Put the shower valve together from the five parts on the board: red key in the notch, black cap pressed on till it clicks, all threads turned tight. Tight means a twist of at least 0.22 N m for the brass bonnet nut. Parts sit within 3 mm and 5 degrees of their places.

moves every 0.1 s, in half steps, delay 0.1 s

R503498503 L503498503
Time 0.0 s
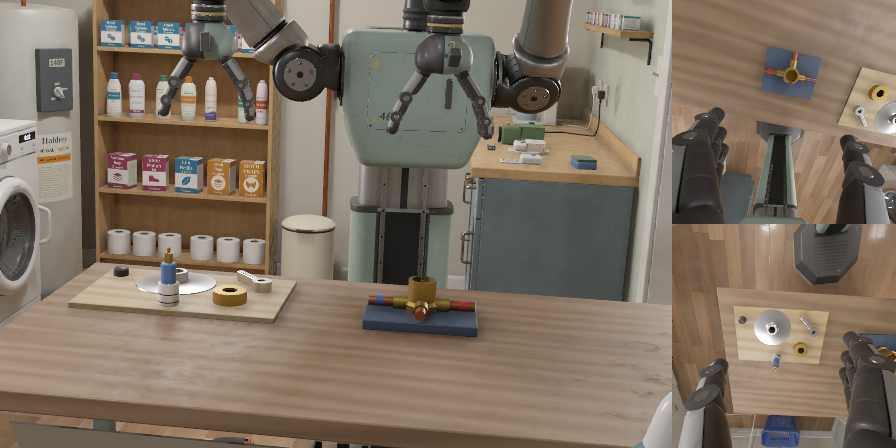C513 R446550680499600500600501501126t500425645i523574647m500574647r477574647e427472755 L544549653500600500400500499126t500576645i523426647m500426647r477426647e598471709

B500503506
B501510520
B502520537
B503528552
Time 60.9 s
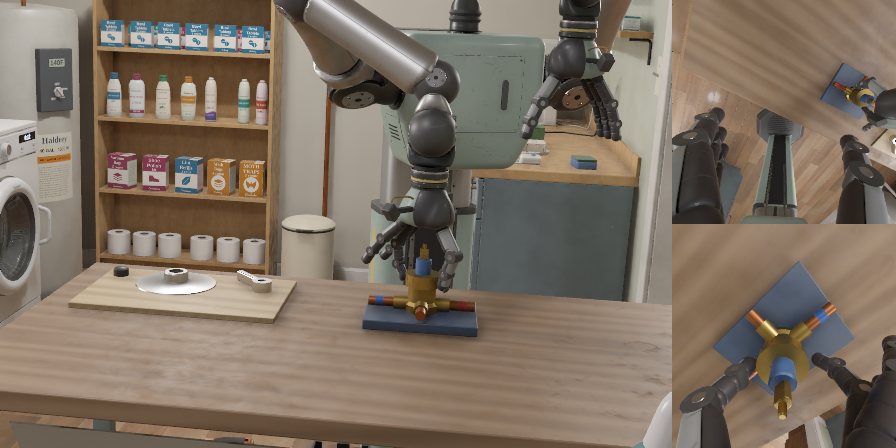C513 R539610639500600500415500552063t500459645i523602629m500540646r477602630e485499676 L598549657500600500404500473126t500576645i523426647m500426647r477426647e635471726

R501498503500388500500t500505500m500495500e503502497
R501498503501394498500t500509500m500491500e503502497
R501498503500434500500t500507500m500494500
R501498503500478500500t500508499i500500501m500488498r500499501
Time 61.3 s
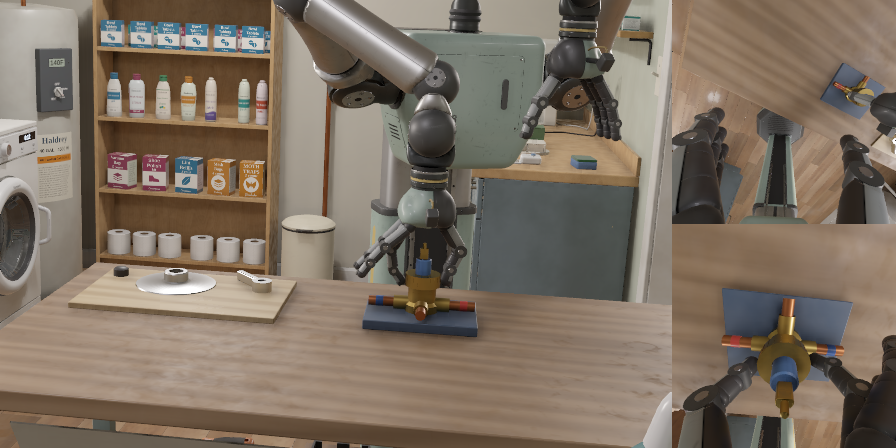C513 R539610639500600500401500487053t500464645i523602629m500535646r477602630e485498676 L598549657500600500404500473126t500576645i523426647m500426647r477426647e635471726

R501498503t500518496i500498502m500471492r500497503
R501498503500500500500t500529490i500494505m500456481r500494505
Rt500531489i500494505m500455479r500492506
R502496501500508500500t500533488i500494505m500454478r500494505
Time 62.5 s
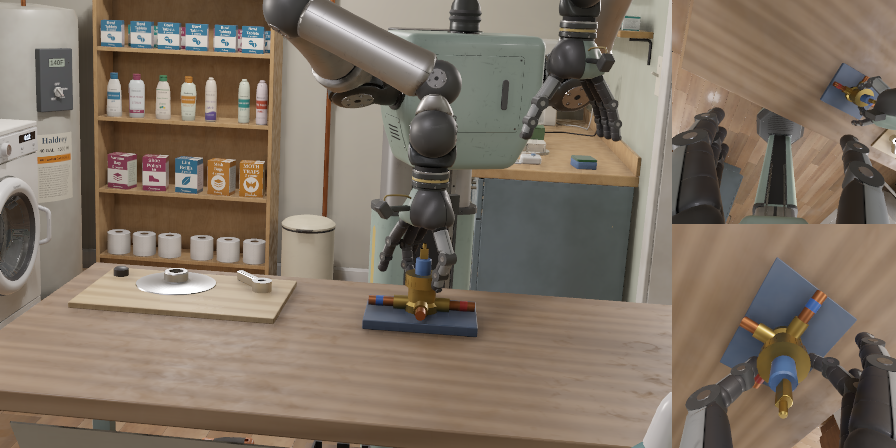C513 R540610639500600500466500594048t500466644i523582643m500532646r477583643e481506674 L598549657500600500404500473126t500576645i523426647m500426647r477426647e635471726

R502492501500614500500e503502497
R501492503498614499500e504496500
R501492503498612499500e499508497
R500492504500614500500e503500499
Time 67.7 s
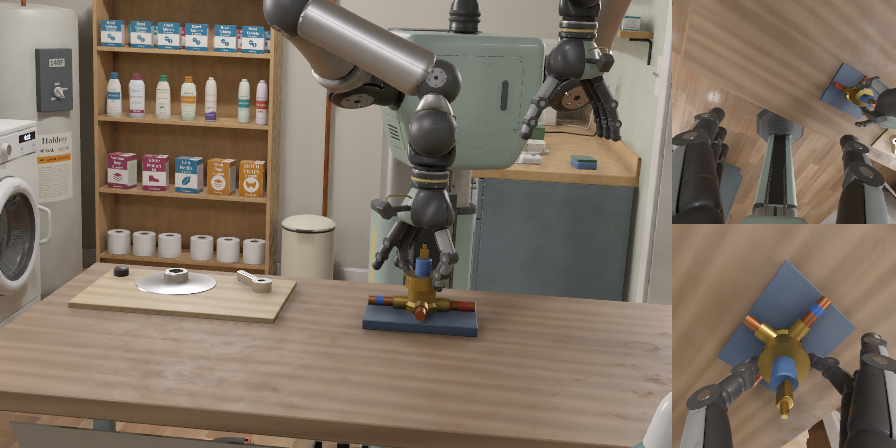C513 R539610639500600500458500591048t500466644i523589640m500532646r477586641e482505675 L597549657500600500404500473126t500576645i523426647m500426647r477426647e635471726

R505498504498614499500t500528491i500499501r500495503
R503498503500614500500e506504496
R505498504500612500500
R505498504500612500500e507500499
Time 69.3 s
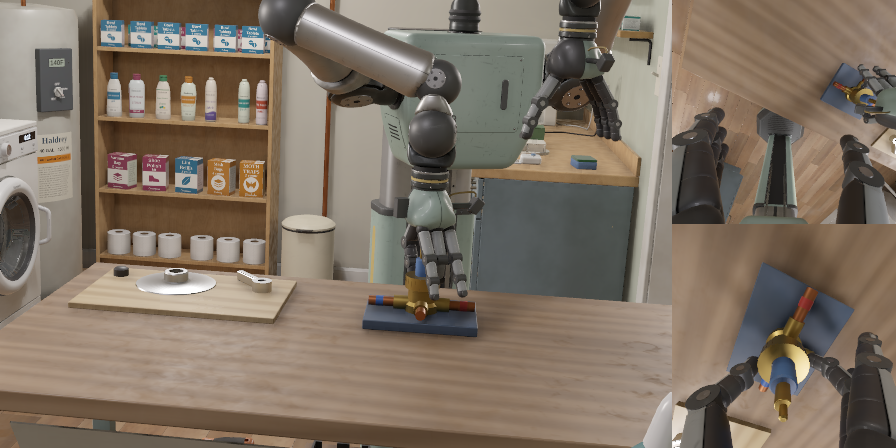C513 R539610639500600500531500405051t500464645i523587641m500533647r477581644e480508674 L598549657500600500404500473126t500576645i523426647m500426647r477426647e635471726

R501498503500486500500t500500499
R501498503500432500500t500499500i500499501m500501500
R501498503500400500500t500495500i500499501m500504500r500501499
R502498501499390502500t500494500i500508495m500507500r500511493
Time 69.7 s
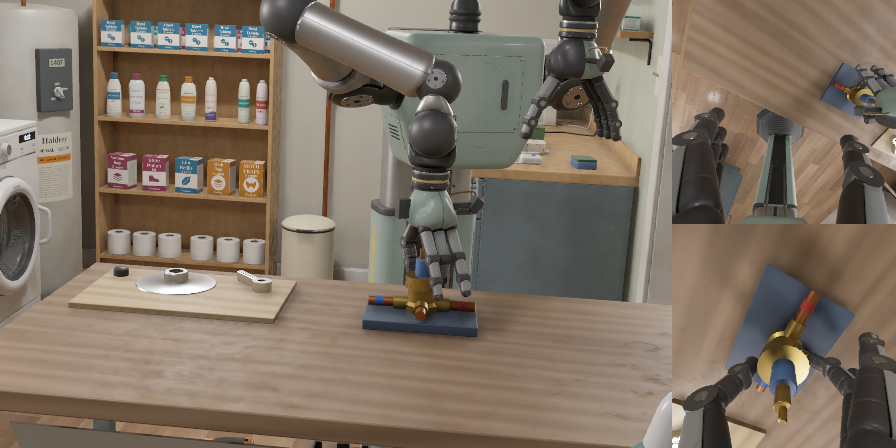C513 R539610639500600500560500420055t500462645i523587641m500535647r477581644e481506674 L598549657500600500404500473126t500576645i523426647m500426647r477426647e635471726

R501498503500388500500i500511492m500505500r500513492
R501498503500388500500t500498500i500509494r500513491e512484503
R501498503500388500500r500512491
R501498503500388500500t500501500i500505495r500509493
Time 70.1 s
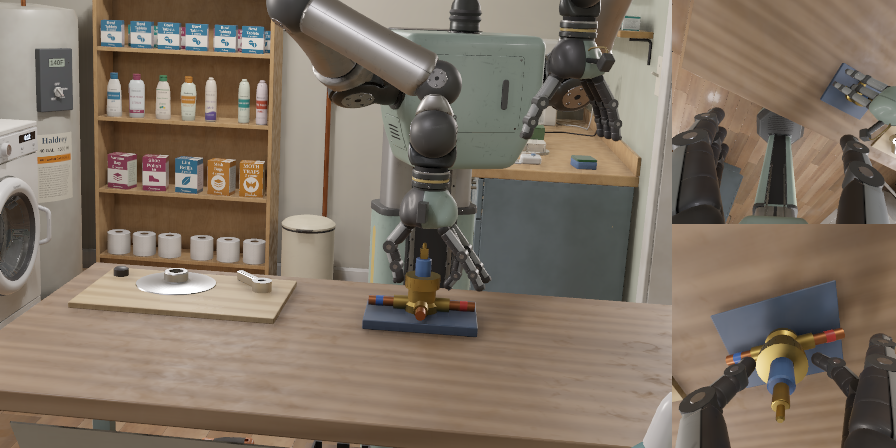C513 R540610639500600500600500492064t500458644i523596635m500540647r477596635e484502675 L598549657500600500404500473126t500576645i523426647m500426647r477426647e635471726

R501496503500392500500i500506495r500506495e516484504
R501496503500392500500i500506495e513492501
R500498504500388500500r500502499e507498499
R501498503500390500500e505502498
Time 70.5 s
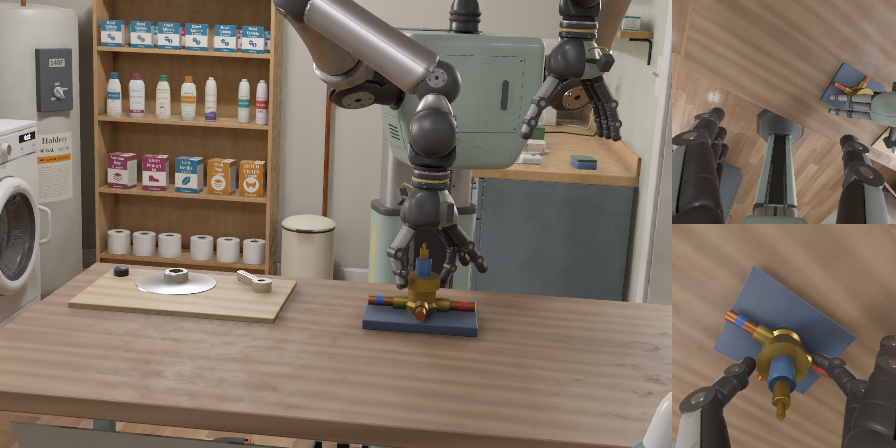C513 R540610639500600500574500567064t500458644i523602629m500540647r477602630e485499676 L598549657500600500404500473126t500576645i523426647m500426647r477426647e635471726

R501498503500388500500e505502498
R501498503500390500500e505502498
R500498504500390500500e503502497
R500498504499390502500e503502497
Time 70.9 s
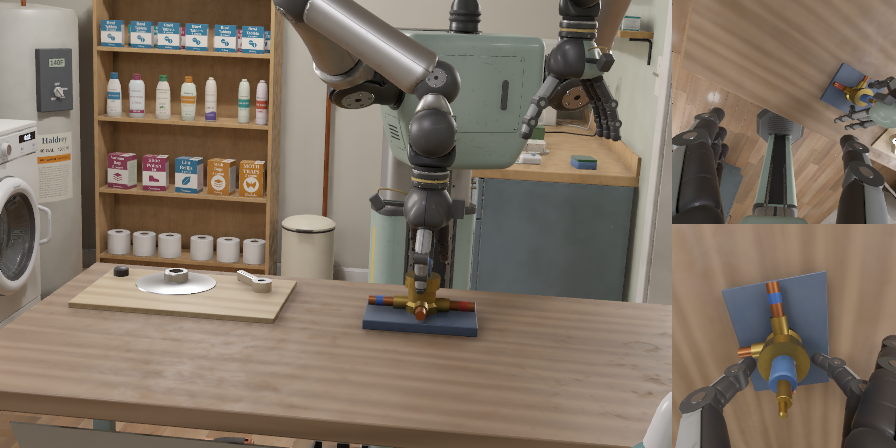C513 R539610639500600500500500600064t500458644i523603629m500540647r477601630e485499676 L598549657500600500404500473126t500576645i523426647m500426647r477426647e635471726

R501498503499390502500e503502497
R501498503500388500500e505502498
R501498503500390500500e504500500
R501498503500388500500e505500498
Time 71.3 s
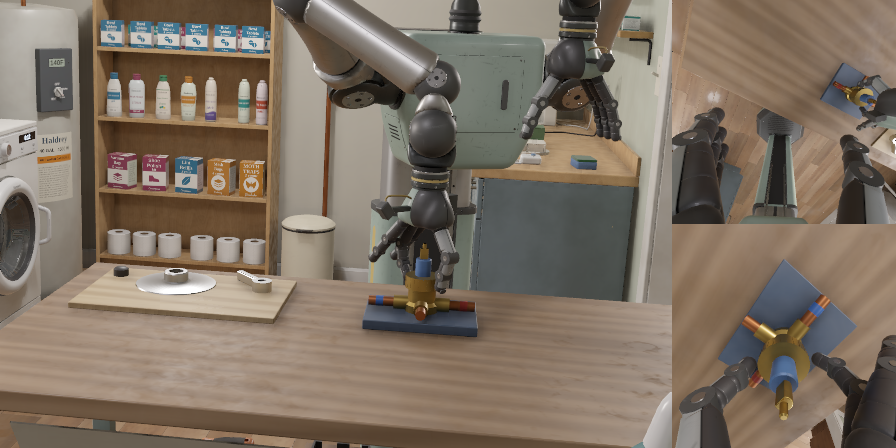C513 R539610639500600500426500567064t500458644i523603629m500540647r477601630e485499676 L598549657500600500404500473126t500576645i523426647m500426647r477426647e635471726

R501498503500390500500e503502497
R499498502500388500500e503502497
R499498502500390500500e503504497
R501498503500388500500e505502498
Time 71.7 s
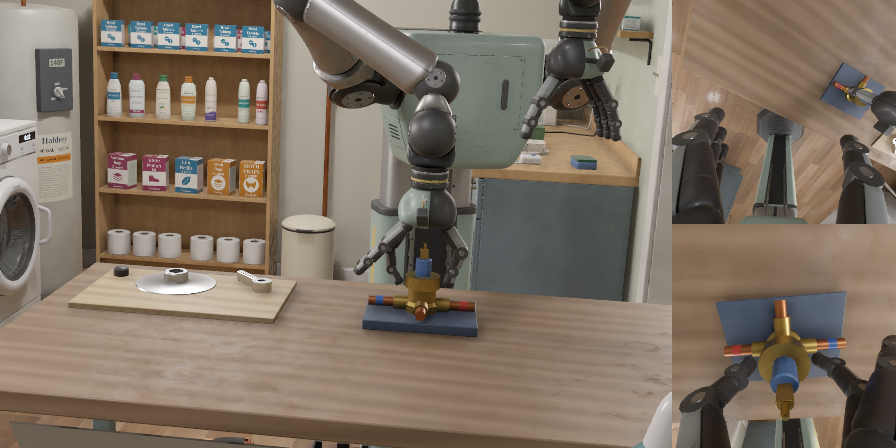C513 R539610639500600500400500490064t500458644i523603629m500540647r477601630e485498676 L598549657500600500404500473126t500576645i523426647m500426647r477426647e635471726

R501498503500388500500t500503500m500497500e505504498
R501496503500390500500t500507500m500493500e505504498
R501498503500414500500t500510500m500490500e506504496
R501498503499458502500t500503500m500495499
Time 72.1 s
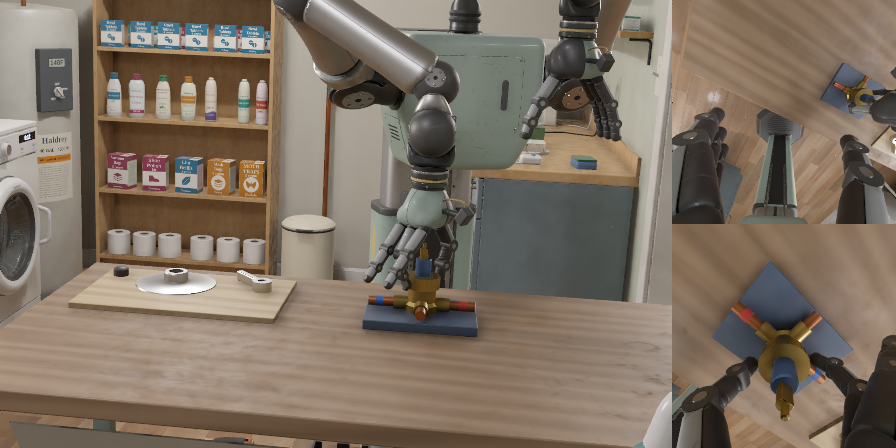C513 R539610639500600500431500428056t500462645i523603629m500536647r477601630e485499676 L598549657500600500404500473126t500576645i523426647m500426647r477426647e635471726

Rt500513498i500497502m500480495r500499501
R501498503500500500500t500524494i500495505m500464487r500496503
Rt500531490i500494505m500455480r500493505
R501498503500524500500i500494505r500493505
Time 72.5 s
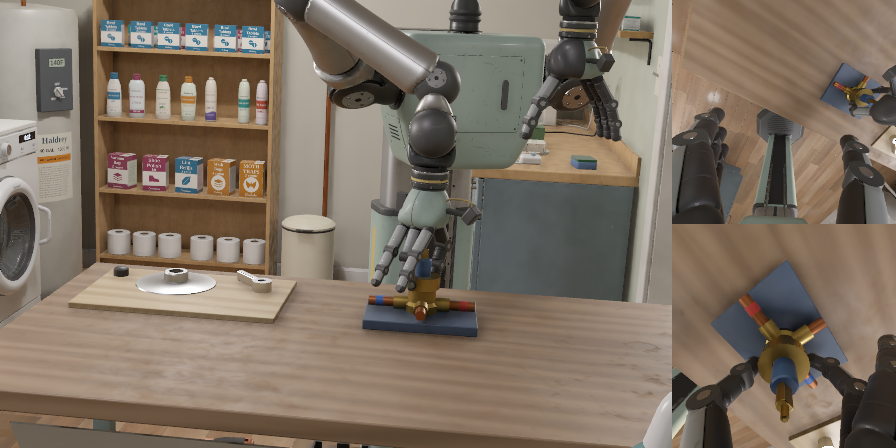C513 R539610639500600500439500421049t500466645i523598633m500532646r477597634e485498676 L598549657500600500404500473126t500576645i523426647m500426647r477426647e635471726

R500498504500568500500t500533488i500494505m500454479r500494505
R500498504500598500500i500493505r500493504e486524492
R500498504500606500500t500532489i500493505r500493504
R500498504500608500500t500531489m500455480r500494504
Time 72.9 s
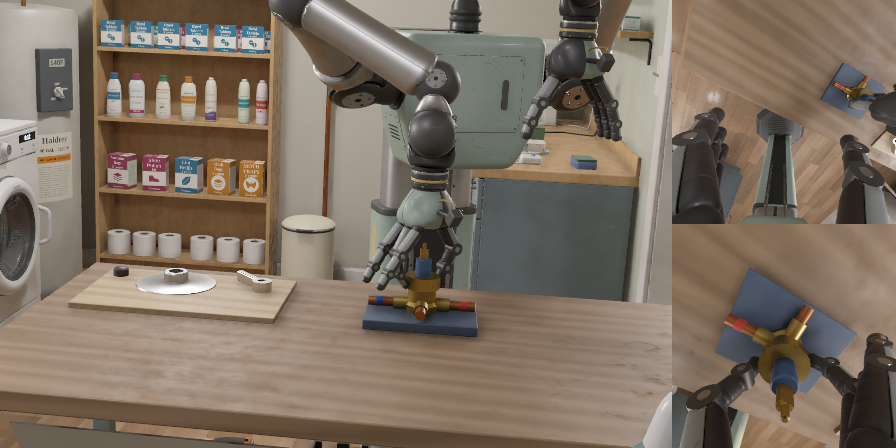C513 R539610639500600500407500463048t500466644i523592638m500532646r477590639e484501676 L598549657500600500404500473126t500576645i523426647m500426647r477426647e635471726

R502498505500606500500i500495503r500493504e492524493
R502498505500608500500
R502498505500606500500
R502498505500608500500i500497501r500496502
